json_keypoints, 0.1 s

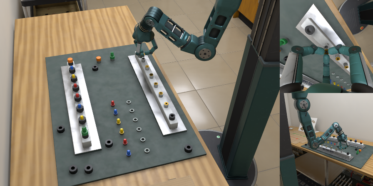R 415 -110 953, 0 0 -100, -54 84 0, 11, tips 0 -14 136, 13 7 136, -11 6 136. Base. Camera 468 1140 1804, -2 -75 -66, -100 3 0
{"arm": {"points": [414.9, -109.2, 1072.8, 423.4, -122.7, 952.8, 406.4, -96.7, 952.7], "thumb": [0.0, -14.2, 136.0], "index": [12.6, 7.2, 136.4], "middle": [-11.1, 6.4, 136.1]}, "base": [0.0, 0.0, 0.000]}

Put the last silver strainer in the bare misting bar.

{"arm": {"points": [414.6, -108.2, 1057.7, 420.4, -117.1, 937.8, 409.5, -100.3, 937.7], "thumb": [0.0, -12.0, 134.4], "index": [6.6, 4.3, 132.4], "middle": [-6.1, 3.4, 133.0]}, "base": [-0.1, 0.0, 0.000]}
